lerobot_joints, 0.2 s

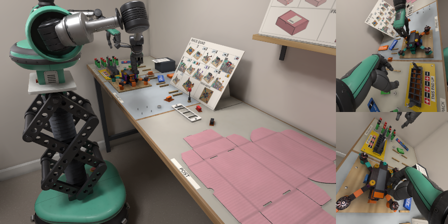R joints 108 24 -118 104 95 -28 3, 421 76 91, 1 1 -100, 26 97 1, 3, tips 15 37 124, 24 55 125, 6 54 125, -10 41 64, -21 39 58. L joints 71 102 -67 118 117 -58 -41, 384 353 185, 0 0 -100, -64 77 0, 21, tips 15 -22 125, 15 -72 125, 6 -44 75, -10 -40 66, -21 -39 60. Torso joints 293. Base. Camera 2 -1163 494, 40 79 -47, 89 -46 -1
{"right_j1.pos": 108.2, "right_j2.pos": 23.7, "right_j3.pos": -117.9, "right_j4.pos": 104.5, "right_j5.pos": 95.3, "right_j6.pos": -28.3, "right_j7.pos": 2.6, "right_grip.pos": 3, "right_thumb_x.pos": 15.1, "right_thumb_y.pos": 36.6, "right_thumb_z.pos": 124.3, "right_index_x.pos": 24.5, "right_index_y.pos": 54.8, "right_index_z.pos": 125.4, "right_middle_x.pos": 6.0, "right_middle_y.pos": 53.9, "right_middle_z.pos": 125.1, "right_ring_x.pos": -10.0, "right_ring_y.pos": 40.5, "right_ring_z.pos": 64.2, "right_little_x.pos": -21.2, "right_little_y.pos": 39.4, "right_little_z.pos": 58.0, "left_j1.pos": 71.3, "left_j2.pos": 101.8, "left_j3.pos": -66.9, "left_j4.pos": 118.1, "left_j5.pos": 117.4, "left_j6.pos": -58.0, "left_j7.pos": -40.5, "left_grip.pos": 22, "left_thumb_x.pos": 15.4, "left_thumb_y.pos": -21.6, "left_thumb_z.pos": 124.7, "left_index_x.pos": 15.0, "left_index_y.pos": -72.2, "left_index_z.pos": 125.3, "left_middle_x.pos": 6.3, "left_middle_y.pos": -43.7, "left_middle_z.pos": 74.6, "left_ring_x.pos": -10.0, "left_ring_y.pos": -40.1, "left_ring_z.pos": 66.0, "left_little_x.pos": -21.2, "left_little_y.pos": -38.8, "left_little_z.pos": 59.7, "t1.pos": 292.6, "forward.pos": 0.0, "left.pos": 0.0, "turn_left.pos": 0.0}

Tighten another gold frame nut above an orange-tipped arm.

{"right_j1.pos": 108.2, "right_j2.pos": 23.5, "right_j3.pos": -118.0, "right_j4.pos": 104.4, "right_j5.pos": 95.2, "right_j6.pos": -28.2, "right_j7.pos": 2.8, "right_grip.pos": 2, "right_thumb_x.pos": 15.5, "right_thumb_y.pos": 38.5, "right_thumb_z.pos": 124.1, "right_index_x.pos": 23.5, "right_index_y.pos": 54.4, "right_index_z.pos": 125.5, "right_middle_x.pos": 6.3, "right_middle_y.pos": 54.6, "right_middle_z.pos": 124.9, "right_ring_x.pos": -10.1, "right_ring_y.pos": 40.6, "right_ring_z.pos": 64.2, "right_little_x.pos": -21.5, "right_little_y.pos": 39.2, "right_little_z.pos": 57.1, "left_j1.pos": 71.3, "left_j2.pos": 101.8, "left_j3.pos": -66.9, "left_j4.pos": 118.0, "left_j5.pos": 117.4, "left_j6.pos": -58.0, "left_j7.pos": -40.6, "left_grip.pos": 22, "left_thumb_x.pos": 15.5, "left_thumb_y.pos": -21.6, "left_thumb_z.pos": 124.8, "left_index_x.pos": 15.1, "left_index_y.pos": -71.9, "left_index_z.pos": 125.3, "left_middle_x.pos": 5.4, "left_middle_y.pos": -43.8, "left_middle_z.pos": 75.2, "left_ring_x.pos": -10.1, "left_ring_y.pos": -40.1, "left_ring_z.pos": 66.5, "left_little_x.pos": -20.8, "left_little_y.pos": -38.9, "left_little_z.pos": 59.7, "t1.pos": 292.5, "forward.pos": 0.1, "left.pos": 0.1, "turn_left.pos": 0.0}
